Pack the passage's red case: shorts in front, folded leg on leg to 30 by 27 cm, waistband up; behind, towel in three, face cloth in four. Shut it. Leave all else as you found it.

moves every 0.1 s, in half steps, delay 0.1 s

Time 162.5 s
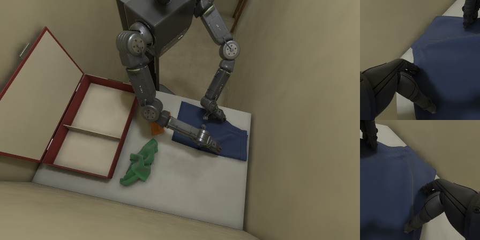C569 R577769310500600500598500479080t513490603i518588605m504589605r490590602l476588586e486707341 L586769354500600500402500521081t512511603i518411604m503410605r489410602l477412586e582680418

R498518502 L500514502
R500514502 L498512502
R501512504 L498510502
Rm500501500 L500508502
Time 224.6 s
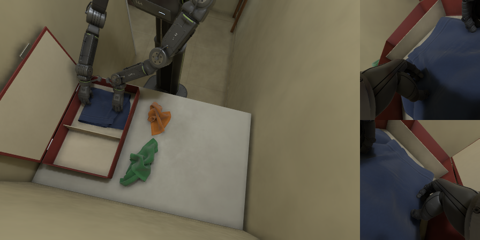C569 R386768377500600500480500402030t513518605i518561606m503561605r490562603l477563592e405689464 L429768369500600501520499598031t512483604i518439606m503439605r490439602l477437592e495680399

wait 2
Lt500501501i499501500
hold
Rt500499499
hold
Rt500498499i499501500l500501500 Lt501501500
R502490502t500492500i499507500m500506500r500506500l500506500 L503490504t501507499i500495500m500494500r500494500l500494500
R504478501t500484500i499515500m500512500r500511500l500512500 L503476506500502500500t501514499i500487500m500489500r500489500l500489500
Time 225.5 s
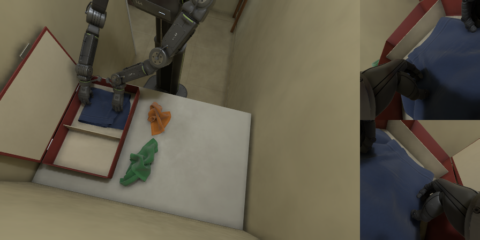C569 R386768377500600500480500402032t513517604i517561605m503562605r490562603l477564592e405689464 L429768369500600501520499598031t512482605i517439605m503439605r490438602l477437592e495680399

R504464501t500481500i500519499m500514500r500512500l501511499 L505462505t500520498i500481499m500486500r500486500l500488499
R504454501t500490500i501511500r500510499 L507452503498504500500t500515499i500488500
R504444499t500498500i501502500l500503499 L509446502t500505500i500496500
R504440501l499504499 L511442502500504500500t500498501m500498500
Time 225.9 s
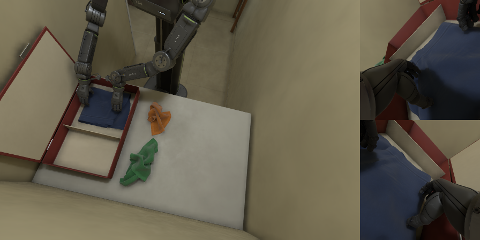C569 R386763377500600500480500402064t512500604i517579605m503576605r490575602l478574592e404689467 L429762370500600500521500598065t513501604i517422605m503425605r490424602l477424591e500681395

R506434499 L512436500498506500500
R508428499496500501500 L516428497496510503500e543486449
R509420492494500501500 L523422492493514503500e552482443
R512416490490500502500 L534416487493516503500e559478438
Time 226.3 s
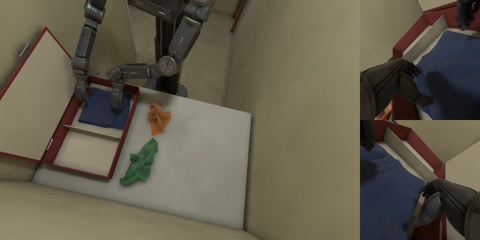C569 R387752377500600499480499402062t512502604i518577605m503576605r490577602l477578591e402688471 L431752370500600499525502597062t513498605i517423605m503424605r490424602l477424591e507680388

R511418484490500502500 L543418482490518502500
R512424479488498502500 L551424478490518502500
R514436477490498502500 L556438473490516502500
R516448477490500502500 L561450468491512504500
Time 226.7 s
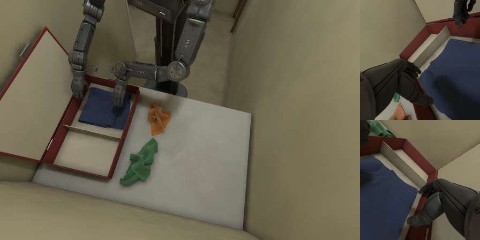C569 R388741374499600494480494402062t512502604i518577605m503576605r490577602l477578591e400687474 L436741367498600494533506594062t513498605i517423605m503424605r490424602l477424591e517676378

R518458474492500501500 L566460461493508503500
R519464472492500501500 L571466456493506503500e576472463
R521468470492500501500 L576470451493504503500e579468465
R523472469492500501500 L579472446493504503500
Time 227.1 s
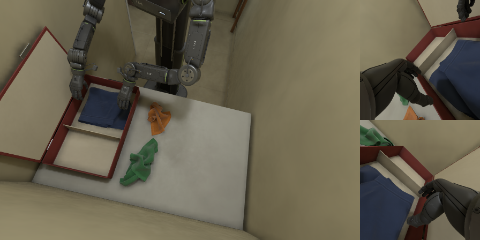C569 R390733370498599489481489403062t512502604i518577605m503576605r490577602l477578591e401688472 L446733361495599489538512592062t513498605i517423605m503424605r490424602l477424591e529673371

R523476469492500501500 L583476444494504503500
R525478469492500501500 L586478441494504501500
R523482469492500501500 L586482439494504501500
R523484469 L586486439494504501500e584458490
